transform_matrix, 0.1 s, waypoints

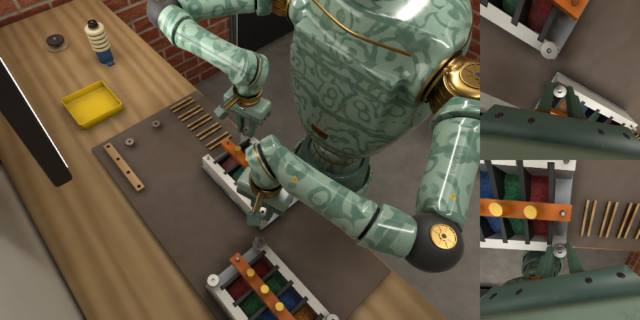R 337 -112 885, 0 0 -100, 28 -96 0, 24. L 468 95 885, 0 0 -100, 31 -95 0, 23. Base. Camera 738 325 1597, -37 -43 -82, -76 65 1
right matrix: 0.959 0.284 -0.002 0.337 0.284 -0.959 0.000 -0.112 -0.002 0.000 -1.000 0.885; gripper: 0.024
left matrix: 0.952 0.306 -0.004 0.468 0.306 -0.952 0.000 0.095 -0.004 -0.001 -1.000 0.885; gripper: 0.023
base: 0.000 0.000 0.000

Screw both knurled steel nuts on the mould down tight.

right matrix: 0.919 -0.395 -0.001 0.336 -0.395 -0.919 0.000 -0.111 -0.002 0.000 -1.000 0.885; gripper: 0.018
left matrix: 0.925 -0.381 -0.007 0.467 -0.381 -0.925 -0.006 0.094 -0.004 0.008 -1.000 0.885; gripper: 0.018
base: 0.000 0.000 0.001
